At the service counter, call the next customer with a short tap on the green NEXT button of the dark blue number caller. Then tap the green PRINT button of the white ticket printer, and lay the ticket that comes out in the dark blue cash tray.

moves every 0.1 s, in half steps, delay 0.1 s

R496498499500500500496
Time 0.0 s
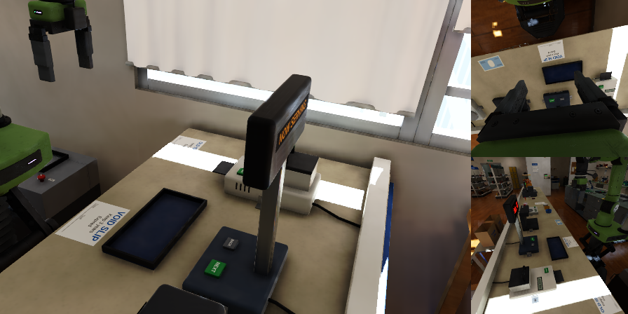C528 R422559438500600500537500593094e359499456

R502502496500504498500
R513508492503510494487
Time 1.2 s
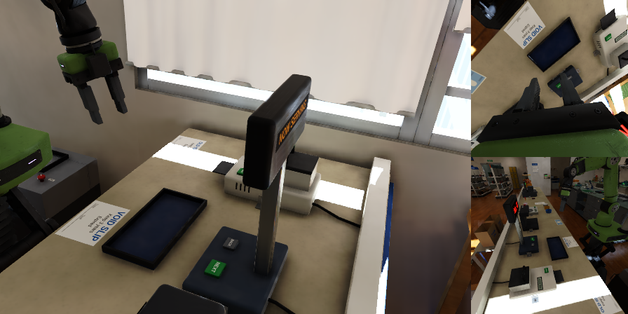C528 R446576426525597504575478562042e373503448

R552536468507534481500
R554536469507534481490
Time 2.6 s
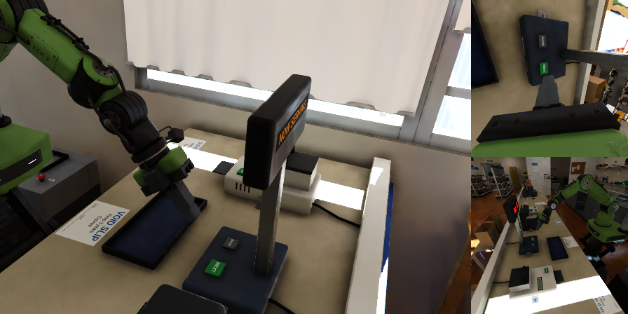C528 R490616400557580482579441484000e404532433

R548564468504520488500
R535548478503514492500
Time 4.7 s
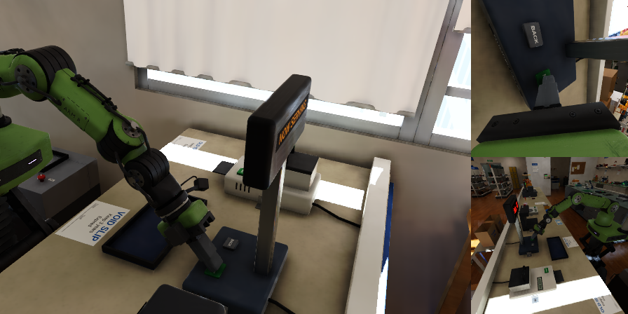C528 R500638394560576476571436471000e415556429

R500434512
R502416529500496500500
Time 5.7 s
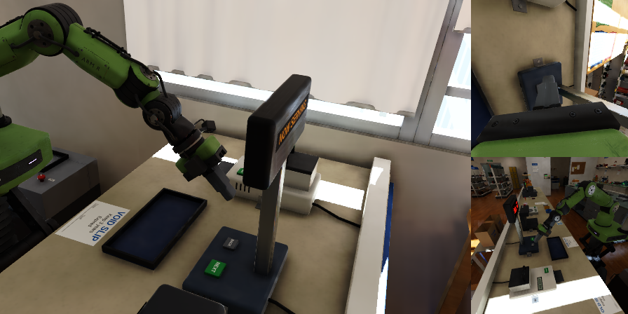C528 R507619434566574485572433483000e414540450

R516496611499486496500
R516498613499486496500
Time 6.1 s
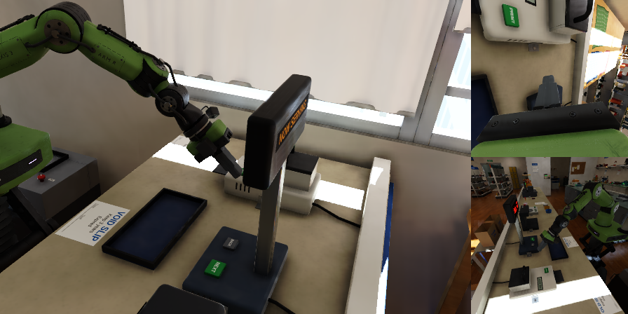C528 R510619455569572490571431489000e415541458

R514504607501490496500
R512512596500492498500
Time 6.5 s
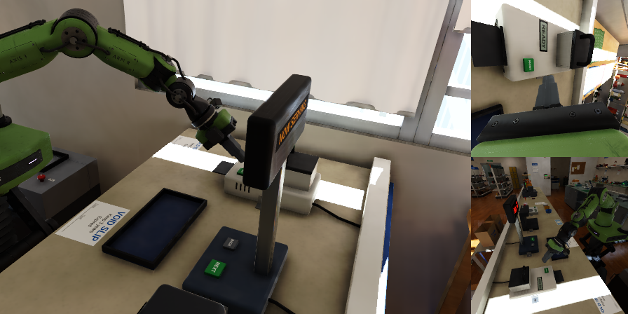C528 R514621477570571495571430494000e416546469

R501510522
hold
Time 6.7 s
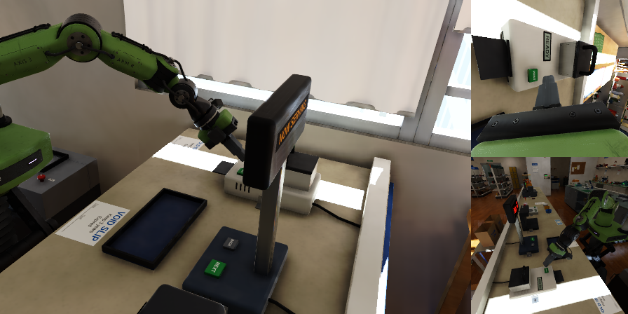C528 R514623481571571495571429495000e417549473

hold
hold
R498508498
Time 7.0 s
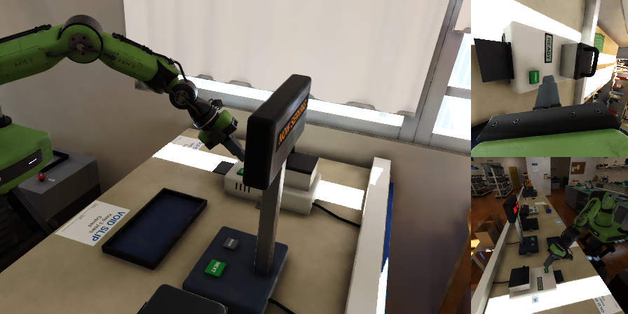C528 R514623481571571495570429495000e417549473

R498520498
R496530498
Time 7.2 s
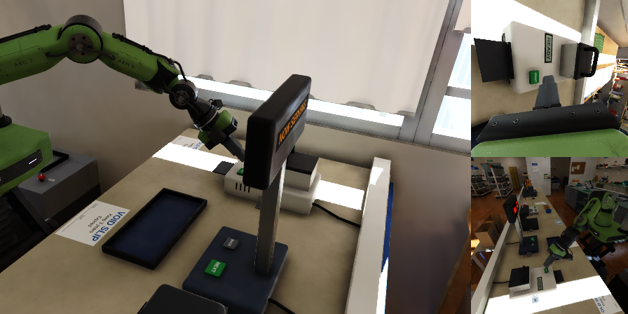C528 R514624481571570495570429495000e418550473

R496532499498500500500
R496530499
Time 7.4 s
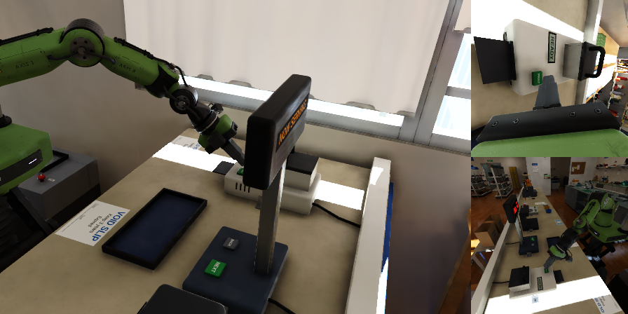C528 R514628481571571495570429495000e419553474

R496524499
R496496498
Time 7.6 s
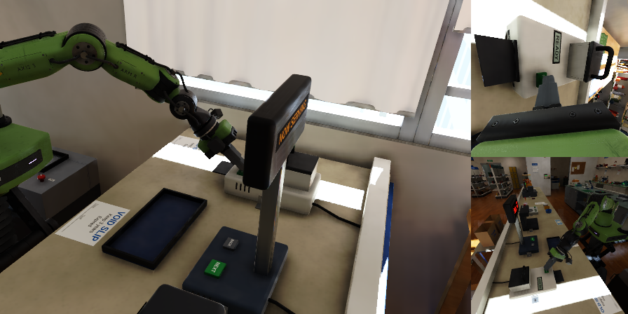C528 R514631481571571495570429495000e419554474

R494466499500500500510
R483440508501502494500
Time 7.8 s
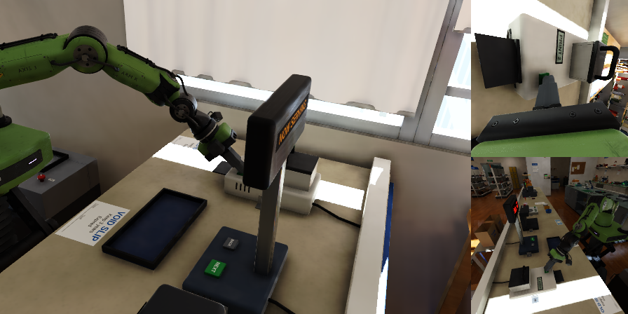C528 R514632481571570495570429495000e419555474

R467428520502504486528e469434520
R445446535501506476500
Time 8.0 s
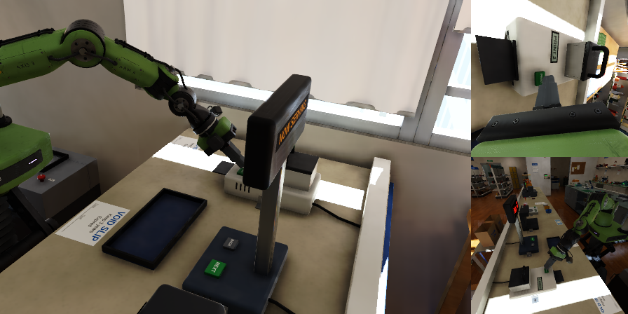C528 R513627482572570494569428495000e418550474

R429472547500510468533
R421490552501512464500
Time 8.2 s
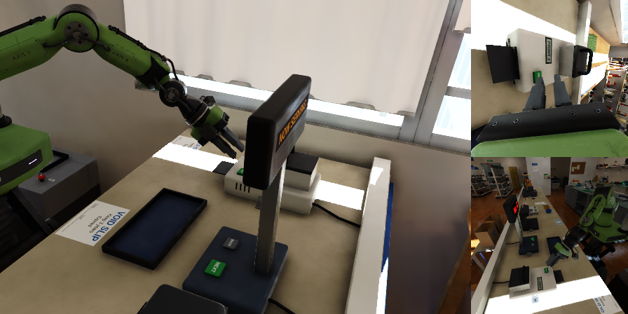C528 R506620486578562493561421493035e412541480

R421498552503512464518
R430512545502510468500
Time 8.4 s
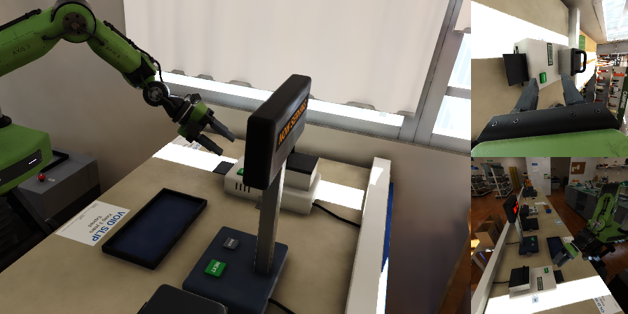C528 R500619491584554490553416490046e410540484

R443530539500508472503
R462544525499506480500
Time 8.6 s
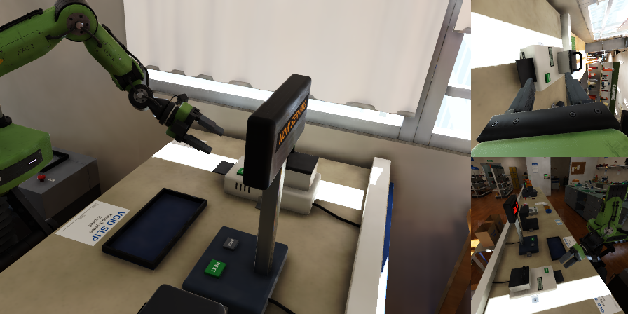C528 R492621497590542487540409488063e408546495

R480552514
R494550501501502496500
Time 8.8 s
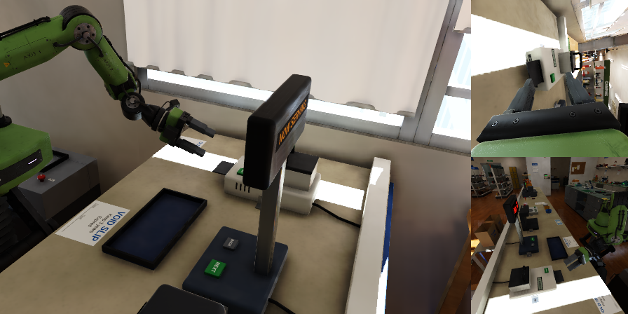C528 R489625499592537486535407487063e408550498

R498540498
R498522498500500498500
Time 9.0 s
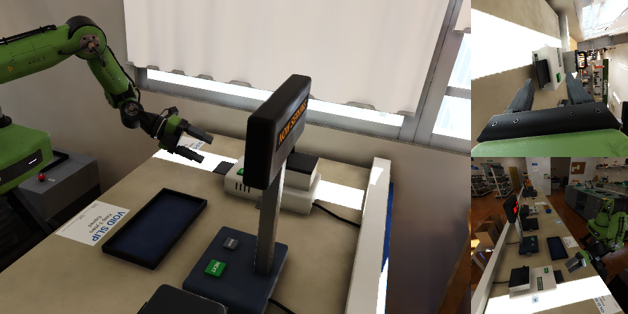C528 R488630499592536486534407487063e409556500

hold
hold
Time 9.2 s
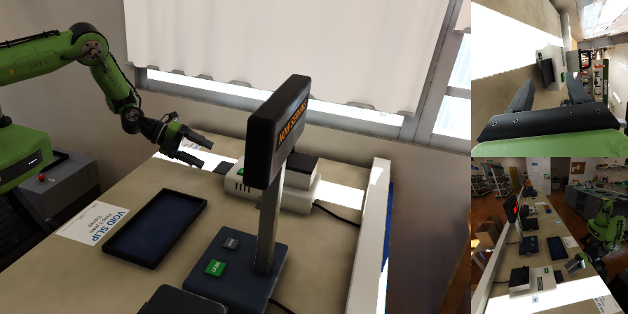C528 R489633499593535486533407487063e410559501

hold
R510500497
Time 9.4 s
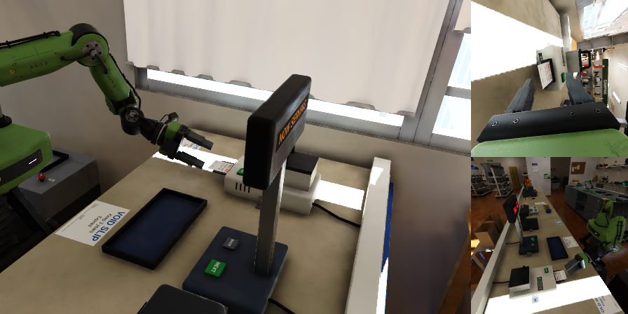C528 R488633499593535486533407487063e410559501

R525502497
R531504496
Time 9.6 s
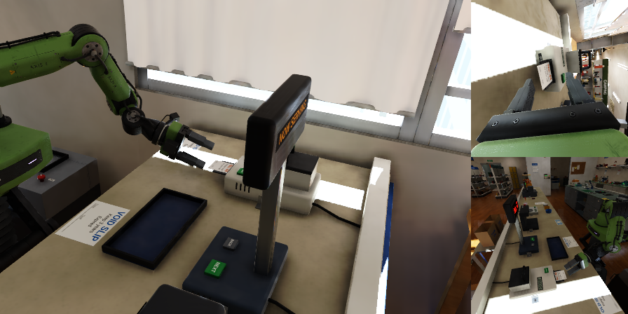C528 R491634499593535485533407487063e410560500

R529502498
R516498500
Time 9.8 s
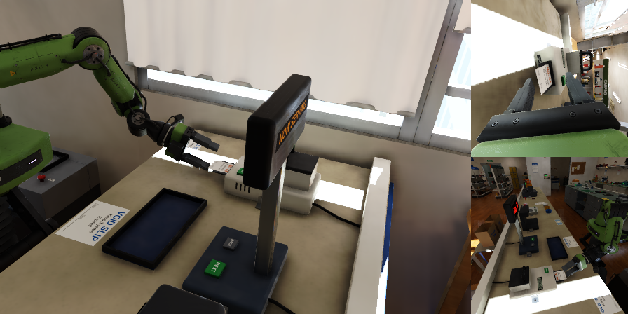C528 R494635499593535485533407487063e411561500

R504496499
hold
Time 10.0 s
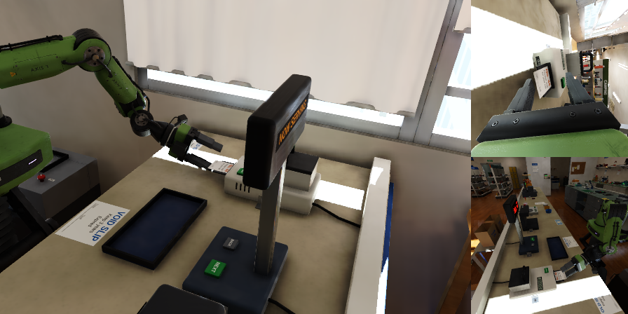C528 R495635499593535485533407487063e411562499

R498496498500500500460
R498498500500500500460
R498498500500500500460
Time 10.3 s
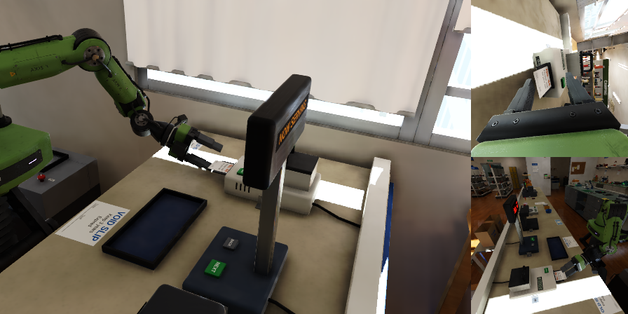C528 R495635499593535485533407487063e412562499

hold
hold
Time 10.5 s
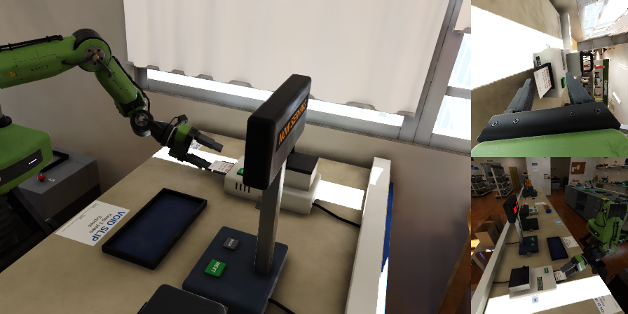C528 R495635499593535485533407487049e412562499

R496496498500500500460
R496496498500500500466
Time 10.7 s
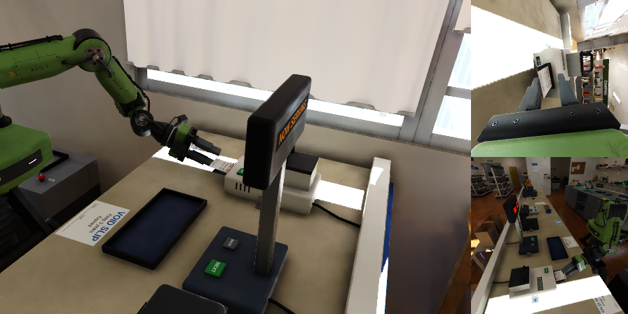C528 R495635499593535485533407487027e412562499

hold
hold
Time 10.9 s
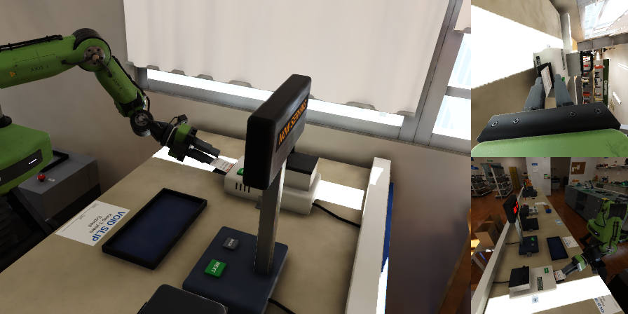C528 R495635499592535485534407487020e412562499

hold
hold
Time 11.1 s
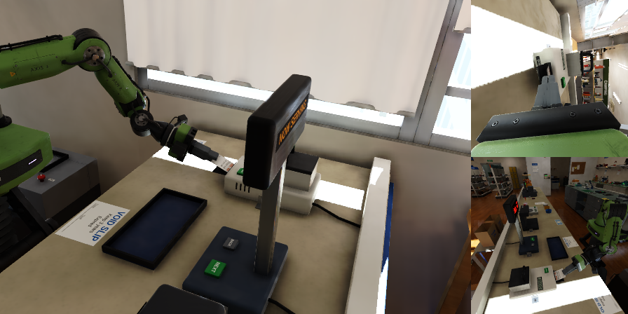C528 R495635499592535485534407487000e412562499

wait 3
R486482500502500500500
R474468499
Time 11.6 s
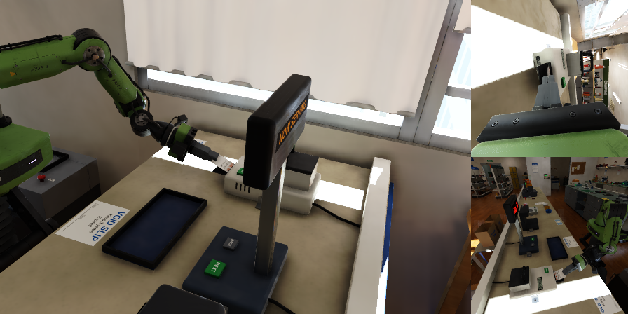C528 R495635499592535485534407487000e412562499

R458458480502500502500
R447462455503500508500
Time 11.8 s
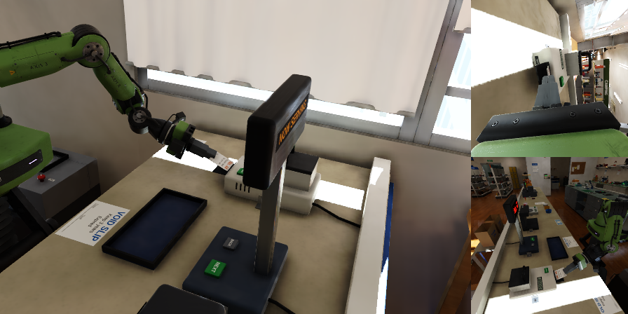C528 R492631499592536486534407486000e410555498

R447474425506500513500
R450490405508500515500
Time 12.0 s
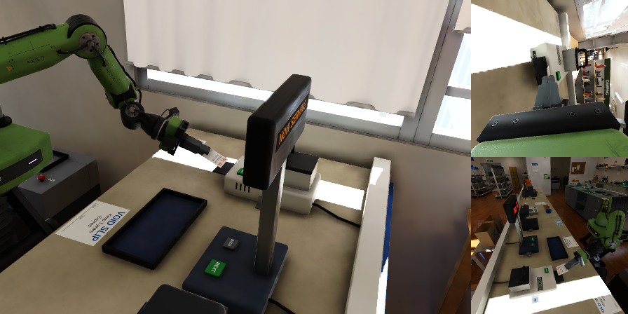C528 R488628495591538486536408486000e410551496

R451498395506500517500
R451500395506500517500
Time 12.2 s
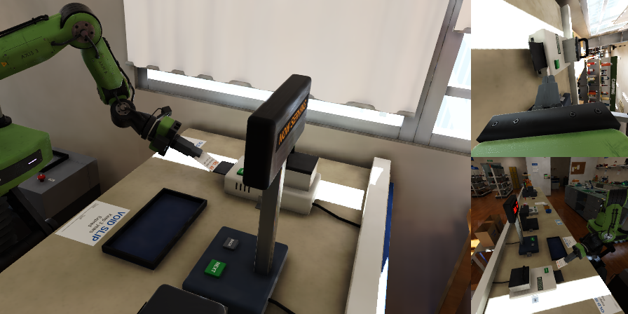C528 R481627483589545488542411483000e410542486

R451498397506500517500
R451500397508500517500
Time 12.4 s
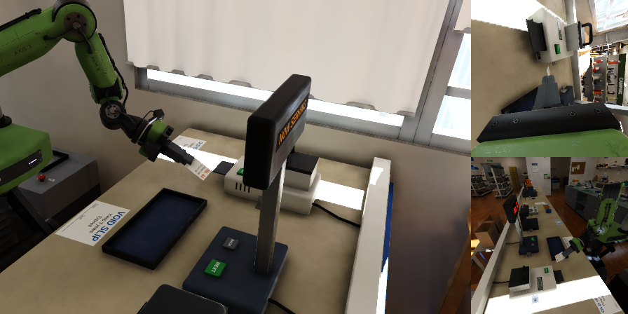C528 R477627473586550489548414481000e410537476

R451502397508500517500
R451508399506500517500
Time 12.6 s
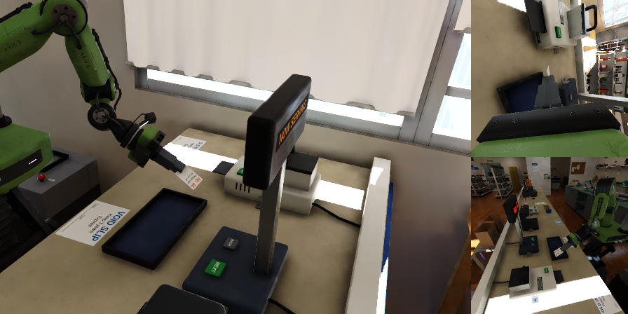C528 R473628465584554490551417479000e410534471

R454516405504500513500
R461524414505500509500
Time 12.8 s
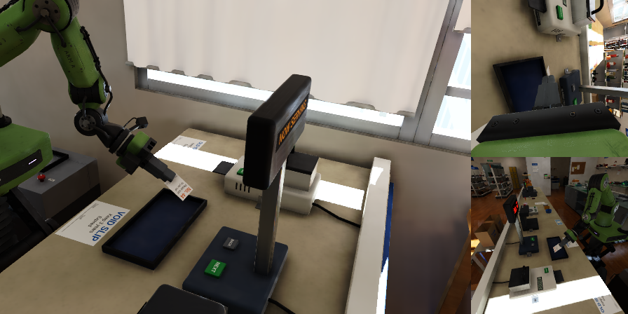C528 R467629452579560491557421477000e408530452

R470528436503500506500
R479526457
